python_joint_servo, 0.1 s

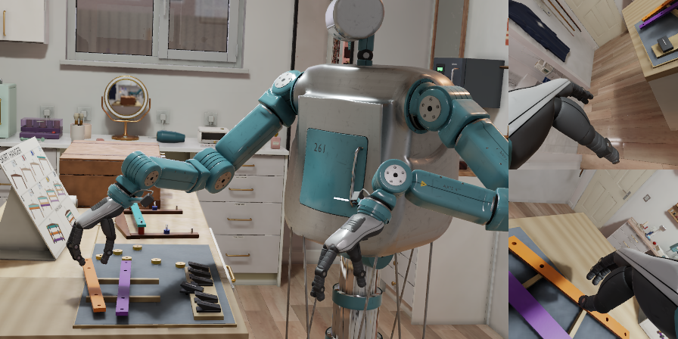R joints 45 14 -31 70 4 -75 45, 621 -227 79, 0 0 -100, 93 -36 0, 32, tips 15 23 124, 24 70 125, 7 70 125. L joints 3 57 -17 135 28 -76 46, 380 291 125, 0 0 -100, -100 0 0, 96, tips 15 12 123, 21 -106 124, 4 -106 125. Torso joints 409. Base. Camera 1305 1147 530, -63 -76 -15, -78 63 5
right.servo_j([0.785, 0.238, -0.533, 1.215, 0.073, -1.303, 0.783])
right.gripper.move(0.032)
right.move_thumb(0.015, 0.023, 0.124)
right.move_index(0.024, 0.070, 0.125)
right.move_middle(0.007, 0.070, 0.125)
left.servo_j([0.051, 0.988, -0.289, 2.358, 0.495, -1.333, 0.807])
left.gripper.move(0.096)
left.move_thumb(0.015, 0.012, 0.123)
left.move_index(0.021, -0.106, 0.124)
left.move_middle(0.004, -0.106, 0.125)
torso.move(0.409)
base.move(0.000, 0.000, 0.000)

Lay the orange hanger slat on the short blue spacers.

right.servo_j([0.778, 0.235, -0.534, 1.199, 0.067, -1.280, 0.788])
right.gripper.move(0.033)
right.move_thumb(0.015, 0.022, 0.124)
right.move_index(0.023, 0.070, 0.125)
right.move_middle(0.006, 0.069, 0.125)
